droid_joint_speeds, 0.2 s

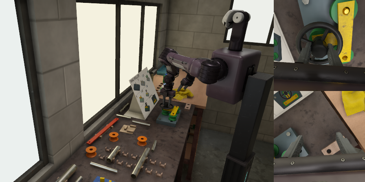R joints 45 61 -54 112 -70 -40 -52, 518 -264 183, 47 -3 -88, -8 -100 -1, 76. L joints 95 -6 -126 70 -56 17 -89, 500 -41 116, 0 0 -100, -98 -19 0, 36. Torso joints 931. Base. Camera -395 1213 822, 65 -66 -37, -70 -71 4

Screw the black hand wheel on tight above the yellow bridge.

[-0.01, 0.00, -0.01, -0.01, 0.03, -0.01, -0.02, 0.31, -0.05, 0.02, 0.04, -0.03, -0.05, -0.05, -2.01, 0.72, 0.007, 0.000, 0.000, 0.00]
